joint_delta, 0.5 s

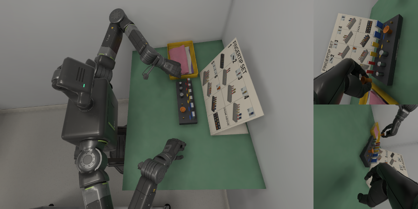R joints 89 78 -75 139 75 -49 -25, 413 -198 87, 56 -9 -82, 16 99 0, 25, tips 15 19 125, 15 75 126, 6 43 74, -10 40 66, -21 40 59. L joints 134 64 -118 135 60 -60 32, 458 225 113, 33 31 -89, -76 65 -6, 2, tips 16 -36 123, 16 -61 125, 7 -45 63, -11 -43 56, -22 -41 51. Torso joints 202. Base. Camera 394 -324 846, -9 46 -89, 99 -9 -14

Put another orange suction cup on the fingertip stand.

R501500501500502499500501t500500500i500500500m500500500r500500500l499500500 L470353546544461458657498t501493498i501509497r500500500l500500500 T499 B500500500
